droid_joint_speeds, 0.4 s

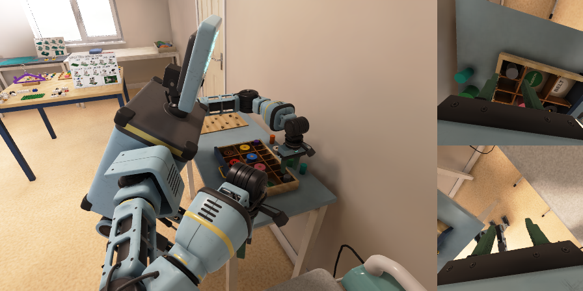R joints -45 102 98 133 106 -103 67, 359 -338 181, 0 0 -100, -18 -98 0, 63. L joints 125 21 -91 82 92 -90 -5, 574 88 90, 0 0 -100, -91 -41 0, 49. Torso joints 323. Base. Camera 329 -705 720, -6 84 -54, 100 6 -2

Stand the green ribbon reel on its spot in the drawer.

[0.00, 0.00, 0.00, 0.00, 0.00, 0.00, 0.00, 0.43, 0.02, 0.24, 0.03, -0.07, 0.02, -0.06, 0.80, 0.36, 0.001, 0.000, 0.000, 0.000]
